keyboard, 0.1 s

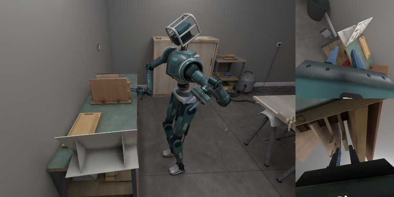R -179 733 1504, -98 -21 -7, 8 -1 -100, 26. L 236 499 801, -74 60 -31, -65 -51 56, 40. Base. Camera 840, 0 49 87, 100 0 0

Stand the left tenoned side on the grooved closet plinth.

R> a10 r3 s2
